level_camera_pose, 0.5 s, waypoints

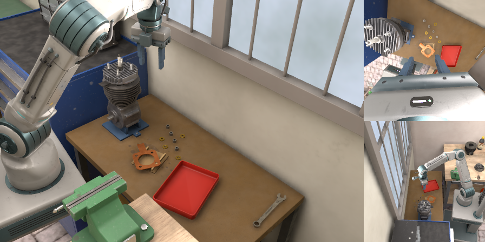R -85 601 1069, 0 100 1, 93 1 -38, 56. Base. Camera 943, 1 61 79, 100 -2 0
R479650517500600501593501462056 B500500500

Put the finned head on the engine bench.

R450651542499600500595501469056
